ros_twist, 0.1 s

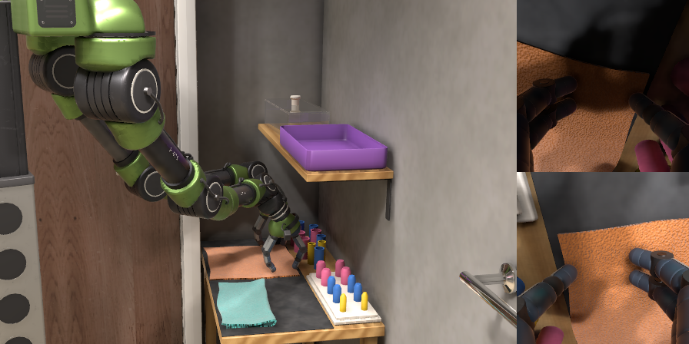R 643 102 767, 0 0 -100, -94 34 0, 48, tips 0 -33 146, 12 32 147, -12 32 147. L 710 275 768, -1 0 -100, 98 -20 -1, 48, tips 0 33 145, 12 -32 147, -12 -32 146. Base. Camera -291 -1408 1480, 48 85 -24, 87 -49 0

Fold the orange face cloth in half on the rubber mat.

right_twist: {linear: {x: -0.001, y: -0.003, z: -0.017}, angular: {x: 0.00, y: 0.00, z: 0.00}}
right_gripper: {position: 0.048}
right_thumb: {thumb_x: 0.000, thumb_y: 0.000, thumb_z: 0.000}
right_index: {index_x: 0.000, index_y: 0.000, index_z: 0.000}
right_middle: {middle_x: 0.000, middle_y: 0.000, middle_z: 0.000}
left_twist: {linear: {x: 0.000, y: 0.000, z: -0.018}, angular: {x: 0.00, y: 0.00, z: 0.00}}
left_gripper: {position: 0.048}
left_thumb: {thumb_x: 0.000, thumb_y: 0.000, thumb_z: 0.000}
left_index: {index_x: 0.000, index_y: 0.000, index_z: 0.000}
left_middle: {middle_x: 0.000, middle_y: 0.000, middle_z: 0.000}
cmd_vel: {linear: {x: 0.000, y: 0.000}, angular: {z: 0.00}}
